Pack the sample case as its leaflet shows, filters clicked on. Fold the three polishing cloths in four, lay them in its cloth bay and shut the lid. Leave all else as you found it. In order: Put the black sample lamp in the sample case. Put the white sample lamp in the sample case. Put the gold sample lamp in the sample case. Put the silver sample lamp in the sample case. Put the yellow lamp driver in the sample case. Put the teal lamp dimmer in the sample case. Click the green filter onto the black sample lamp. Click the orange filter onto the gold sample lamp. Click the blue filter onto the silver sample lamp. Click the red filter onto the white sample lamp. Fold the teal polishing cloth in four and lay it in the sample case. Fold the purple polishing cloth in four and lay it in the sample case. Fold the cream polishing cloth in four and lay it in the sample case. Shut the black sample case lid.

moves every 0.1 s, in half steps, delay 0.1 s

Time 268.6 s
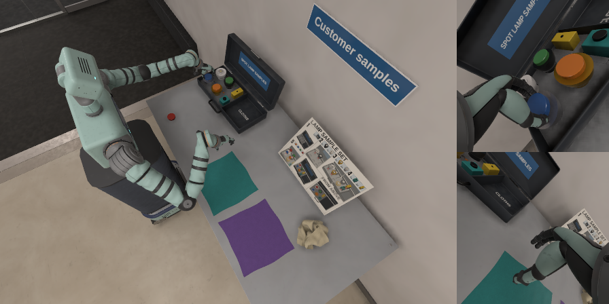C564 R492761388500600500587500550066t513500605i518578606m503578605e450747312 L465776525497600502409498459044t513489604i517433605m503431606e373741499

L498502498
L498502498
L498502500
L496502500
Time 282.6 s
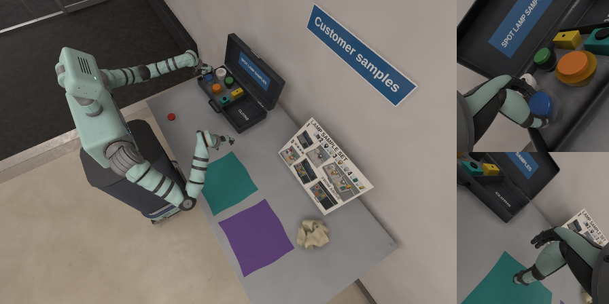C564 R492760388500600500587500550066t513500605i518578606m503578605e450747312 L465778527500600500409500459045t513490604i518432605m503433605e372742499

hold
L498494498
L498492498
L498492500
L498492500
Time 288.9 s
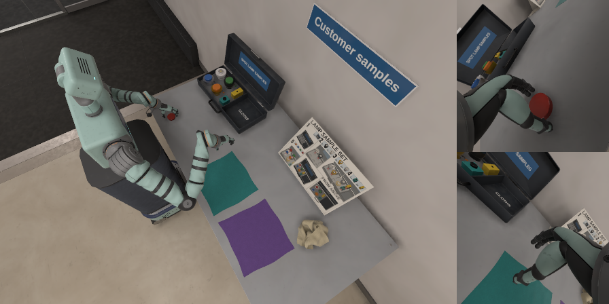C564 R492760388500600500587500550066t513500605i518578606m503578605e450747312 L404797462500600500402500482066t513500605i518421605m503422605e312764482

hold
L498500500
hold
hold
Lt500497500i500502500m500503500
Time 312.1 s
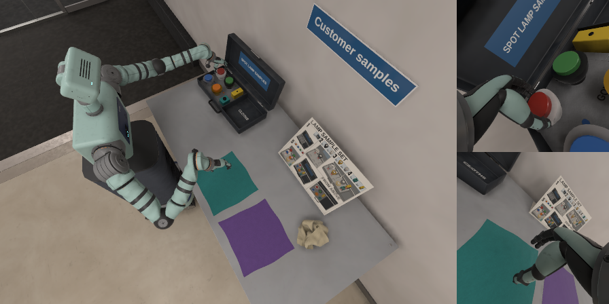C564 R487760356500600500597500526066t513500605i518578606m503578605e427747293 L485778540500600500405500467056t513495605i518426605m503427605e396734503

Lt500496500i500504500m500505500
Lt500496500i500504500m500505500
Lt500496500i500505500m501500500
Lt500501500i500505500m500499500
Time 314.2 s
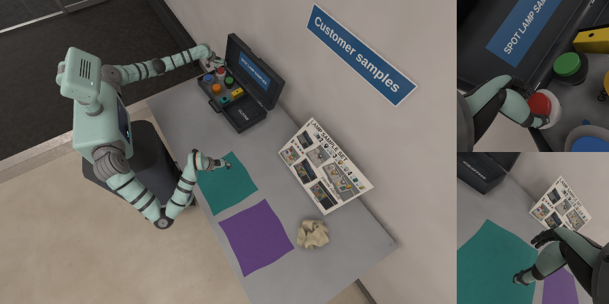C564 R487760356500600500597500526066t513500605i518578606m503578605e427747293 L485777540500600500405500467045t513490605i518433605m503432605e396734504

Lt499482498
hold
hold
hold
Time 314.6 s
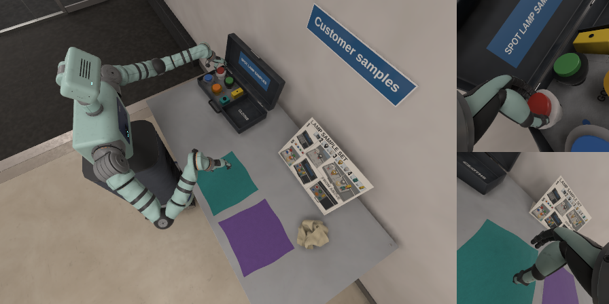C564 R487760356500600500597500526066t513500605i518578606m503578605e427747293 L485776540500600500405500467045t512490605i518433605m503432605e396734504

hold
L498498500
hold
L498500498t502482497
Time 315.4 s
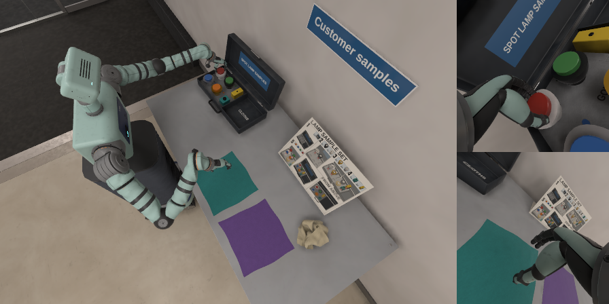C564 R487760356500600500597500526066t513500605i518578606m503578605e427747293 L485778540500600500405500467045t513490605i518433605m503432606e396734503

L498498498
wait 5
L498498500
hold
hold
Lt500487498i500508499m501506499
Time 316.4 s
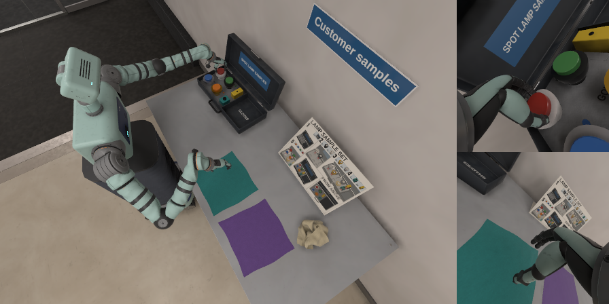C564 R487760356500600500597500526066t513500605i518578606m503578605e427747293 L485778540500600500405500467045t513490605i518433605m503432606e396734503

Lt500496500i500503500m500502500
L496498500t500501500i500499500m500499500
Lt500501500i500498500
Lt500501500i500498500m500498500
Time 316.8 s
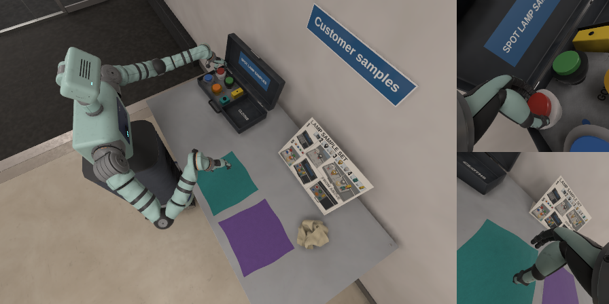C564 R487760356500600500597500526066t513500605i518578606m503578605e427747293 L485778540500600500405500467048t513492605i518431605m503431606e396734503

Lt500502500i500498500m500497500
Lt500505500i500495500m500494500
Lt500508500i500491500m500491500
hold
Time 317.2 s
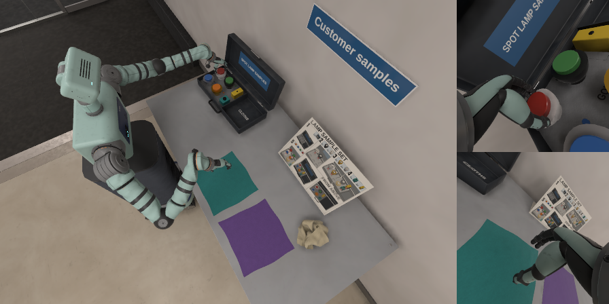C564 R487760356500600500597500526066t513500605i518578606m503578605e427747293 L485778540500600500405500467058t513496605i518426605m503425606e396734503

hold
hold
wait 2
L498482498
L496464496
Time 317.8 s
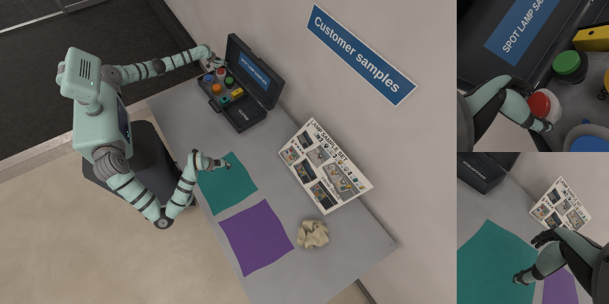C564 R487760356500600500597500526066t513500605i518578606m503578605e427747293 L485778540500600500405500467067t513500605i518421605m503421606e396734503

L485448488
L472440477
L456448463498502500500
L441462448
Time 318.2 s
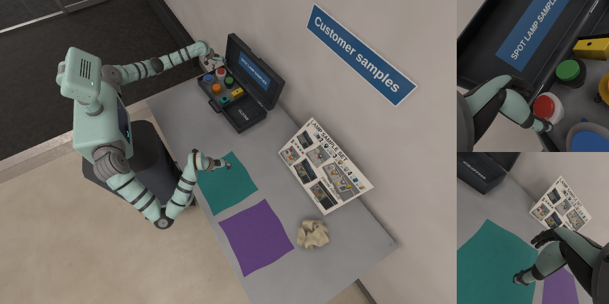C564 R487760356500600500597500526066t513500605i518578606m503578605e427747293 L481767537500600501405500468067t513500605i518421605m503421606e389736507

L438476439500508502500
L443482432500516502500
L452486425498518500500
L460490419498518500500
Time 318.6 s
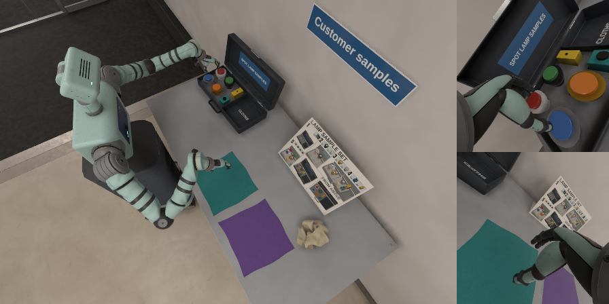C564 R487760356500600500597500526066t513500605i518578606m503578605e427747293 L469762523500600501403500475067t513500605i518421605m503421606e376742510

L469490414498518502500
L477492411498518502500
L483494410498516502500
L489494410498516502500
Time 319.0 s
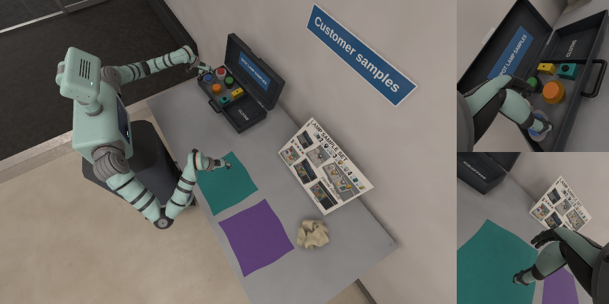C564 R487760356500600500597500526066t513500605i518578606m503578605e427747293 L463761505500600501401500488067t513500605i518421605m503421606e372745510

L493494411498514500500
L497494411498514500500
L498496419498512500500e524512480
L499496434498510500500e524512480
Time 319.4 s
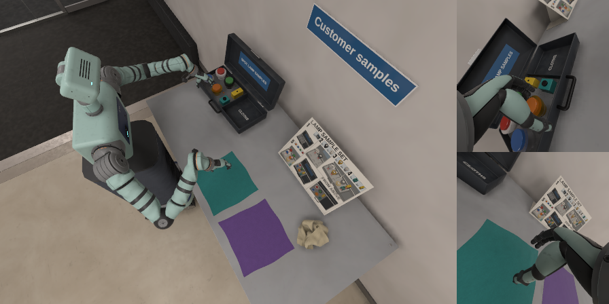C564 R487760356500600500597500526066t513500605i518578606m503578605e427747293 L462760486500600500400500498067t513500605i518421605m503421606e376747507

L501496452498508500500e520508484
L501496470
L497498486500502500500
L496498496
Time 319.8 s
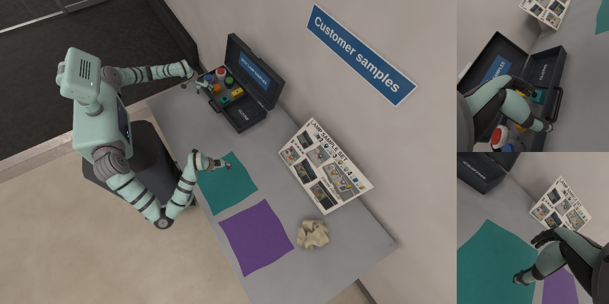C564 R487760356500600500597500526066t513500605i518578606m503578605e427747293 L463760476500600500400500502067t513500605i518421605m503421606e379748504

hold
hold
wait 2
B500498501
B499491503
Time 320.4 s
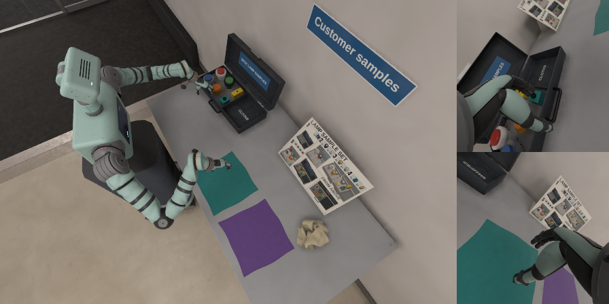C564 R487760356500600500597500526066t513500605i518578606m503578605e427747293 L463760476500600500400500503067t513500605i518421605m503421606e379748504

B499482506
B499472510
B498463514
B498455517
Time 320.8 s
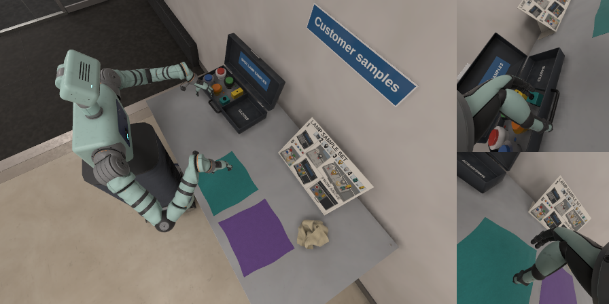C564 R490760351500600499596500528066t513500605i518578606m503578605e432747283 L463760470500600499400500500067t513500605i518421605m503421606e378748493

B498448519
B497442521
B497438523
B498435524
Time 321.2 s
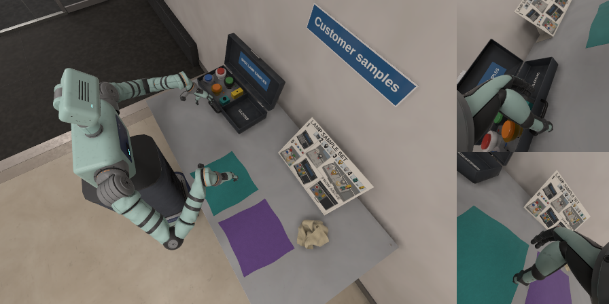C564 R498760335500600500594500534066t513500605i518578606m503578605e445747264 L463760453500600500400500494067t513500605i518421605m503421606e377748471

B498433525
B497432526
B497433525
B497436523
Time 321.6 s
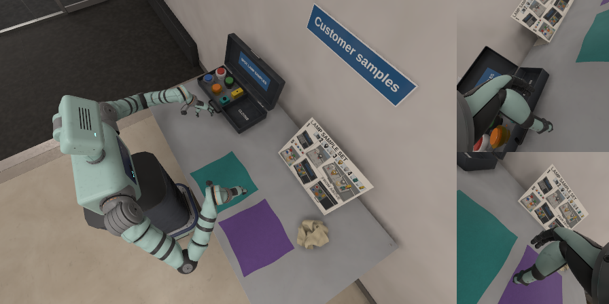C564 R509760317500600500591500541066t513500605i518578606m503578605e461747243 L465760432500600500401500486067t513500605i518421605m503421606e378748443

B497440522
B498445521
B498451519
B498458515
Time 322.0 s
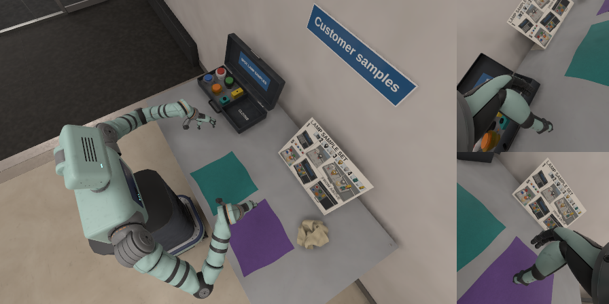C564 R519760302500600500588500547066t513500605i518578606m503578605e476747226 L468760414500600500402500480067t513500605i518421605m503421606e380748420

B498467512
B499476509
B499486506
B500495502
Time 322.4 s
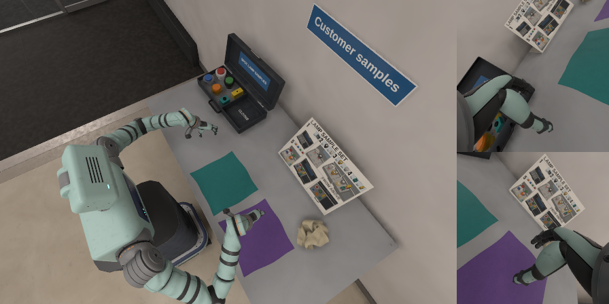C564 R525761294500600500586500550066t513500605i518578606m503578605e484747219 L471760404500600500403500477067t513500605i518421605m503421606e381748410

hold
hold
hold
hold
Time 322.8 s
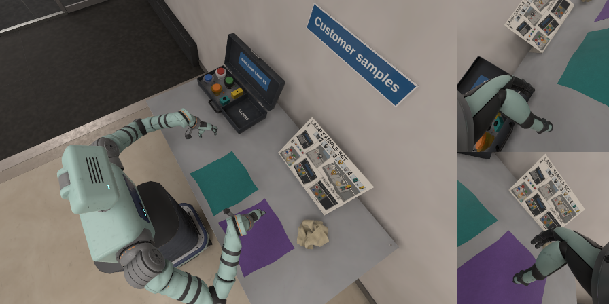C564 R525760295500600500586500550066t513500605i518578606m503578605e484747218 L470760405500600500403500476067t513500605i518421605m503421606e382748410

hold
hold
hold
L498498502
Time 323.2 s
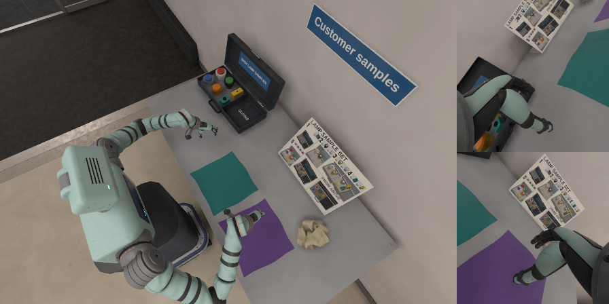C564 R525760295500600500586500550066t513500605i518578606m503578605e483747218 L470760404500600500403500476067t513500605i518421605m503421606e382748410

hold
R498496502500498500500 Lt500499500
R499498510500494500500t500505500i500497500m500498500 L503496494500506500500t500494500i500503500m500501499
R500498520500488500500t500502500i500498500m500499500 L509498493500512500500t500498500i500502500m500502500
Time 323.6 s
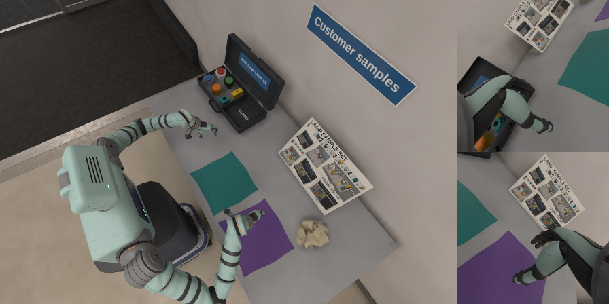C564 R525760295500600500586500551066t513500605i518578606m503578605e484747219 L470760405500600500403500477066t513500605i518421605m503421606e382748410

R502500534500480500500t500503500m500498500 L515498492500516500500t500496500i500503500
R503502547500472500500t500508500i500495500m500496500 L521500488500522500500t500491500i500506500m500504500
R505502551500468500500t500502500i500499500m500499500 L524502486500526500500t499500500i500501500m500502500
R503504551500466500500t500507500i500495500m500497500 L524502484500526498500t500501500i500501500m500502500
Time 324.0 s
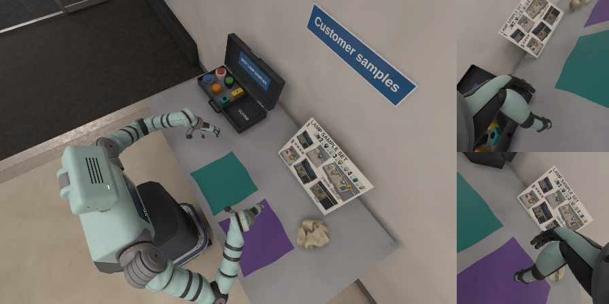C564 R526761304500600499576500565057t513506605i518574606m503575605e487747226 L475761402500600500400500491055t513493605i518426605m503424605e386747410

R503508551502468500500t500498500i500501500m500499500 L524504484500526498500i500499500
R503510549502468500500t500499500m500499500 L524506486500528500500t500501500
R501510546502466498500i500500499m500499500 L524508486500528500500t500495500i500503500m500502500
R501512544500466498500t500501500i500498500m500498500 L522510486500526500500t500498500i500502500m500503500
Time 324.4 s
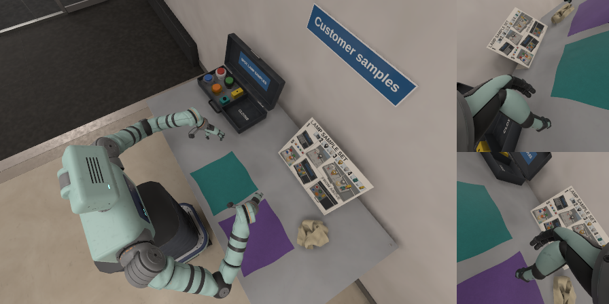C564 R527764315500600500557500582056t513506605i518574606m503574605e489747233 L480763400500600500401500512057t513496605i518426605m503425605e391747408

R502514542500468500500t500504500 L522510486500526498500t500497500i500502500m500502500
R502514540502468500500t500501500i500497500m500498500 L524512486500526498500t500492500i500506500m500504500
R502516540502466500500t500502500i500497500 L523514488500528500500t500498500i500502500m500501500
R502516538500466500500t500506500i500494500m500497500 L522514486500528500500t500493500i500505500m500503500
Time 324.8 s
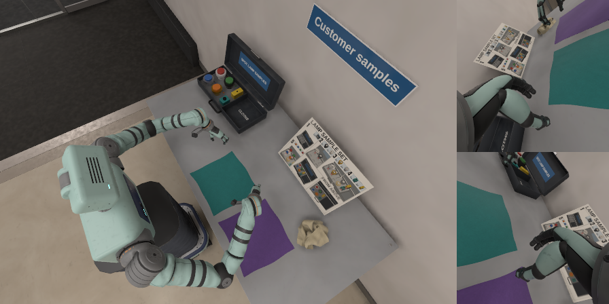C564 R528767325500600500534500594051t513508605i518571605m503572605e491747242 L486766397500600500405500532047t513490605i518430605m503429605e397746406

R500518534500468500500t500500499i500499500m500499500 L522514486500526500500t500503500i500499500m500501500
R499518532500468500500t500505500i500496500m500497500e499502544 L521516488500526500500t500501500i500501500
R499518532500466498500t500499500i500501500 L521516488500526498500i500499500m500501500
R499520530502466498500 L521518488500526498500i500501500
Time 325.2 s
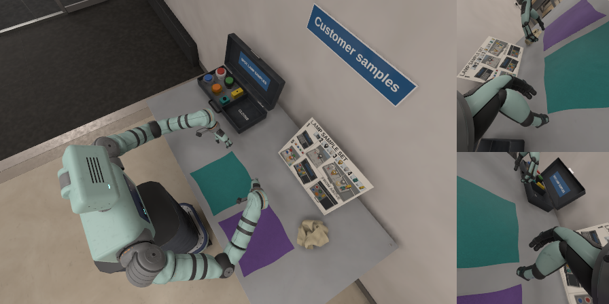C564 R528772333500600500509500600045t513511604i518567605m503570605e492746251 L491770394500600500414500551046t513490605i518431605m503430606e403745403

R499522528502468500500t500499500i500501500 L521520488500528500500m500502500
R499526526500468500500 L521524488502528500500
R499532524500466500500 L521528488502526500500
R499534524500466500500 L519536488500526500500
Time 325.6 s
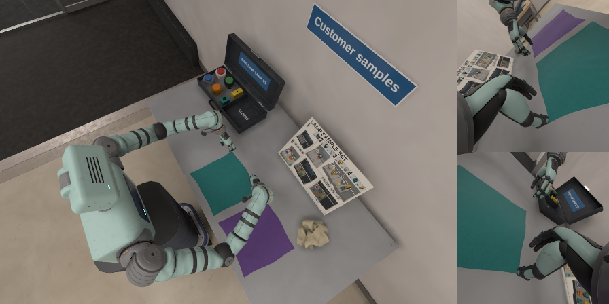C564 R529778339500600500484500599045t513511605i518568605m503569605e492744260 L497776392500600500427500568045t513490605i518432605m503432606e411743399

R499536524500468498500 L519544488500526500500
R498536520500468498500 L519546490500526498500
R496534516500472498500 L517544492502524498500
R497528512500476498500 L513536491502520500500
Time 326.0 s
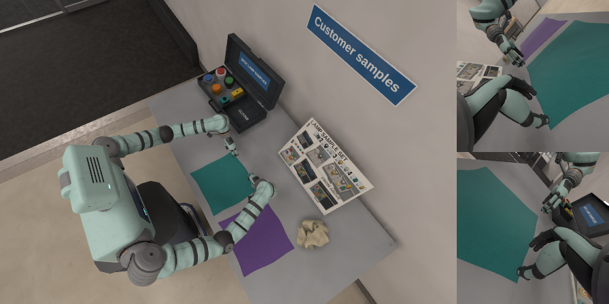C564 R529787344500600500460500592045t513511605i518568605m503568605e491740272 L501786390500600499442501581045t513490605i518432605m503432606e421740393

R497518508500482500500 L509524493502514500500
R496510504500490500500 L503514494500508498500
hold
hold
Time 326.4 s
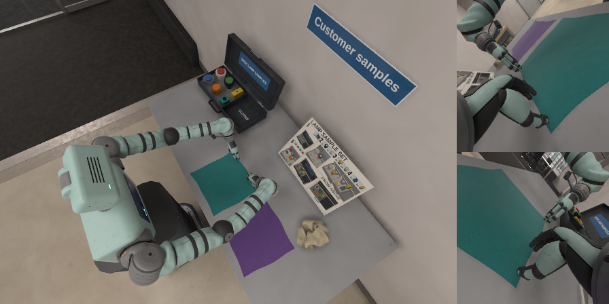C564 R529792346500600500450500586045t513511605i518568605m503568605e491737278 L504792389500600499450501586045t513490605i518432605m503432606e425737389

L496496500
hold
hold
hold
